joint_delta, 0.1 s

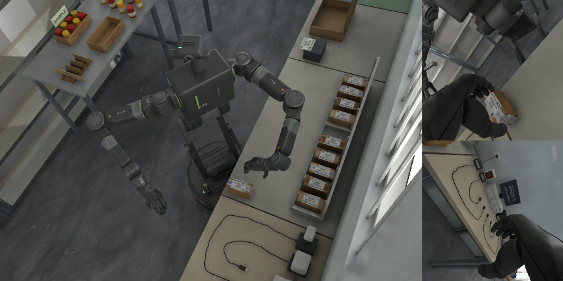R joints 105 112 -118 121 -105 24 144, 373 -482 193, 48 -31 -82, 74 64 20, 69, tips 15 5 124, 21 89 125, 4 89 125, -12 90 121, -27 91 109. L joints 84 19 -90 68 -55 87 69, 451 28 176, 6 -18 -98, 89 45 -3, 69, tips 15 -5 125, 21 -89 125, 4 -89 125, -13 -90 122, -27 -90 109. Torso joints 368. Base. Camera 1161 -369 1888, -50 15 -86, 47 87 -12

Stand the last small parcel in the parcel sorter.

R500500500500500500500501t500500500i500500500m500499500r500500500l499500500 L483511511499529462566501t500500500i500500500m500501500r500500500l500499500
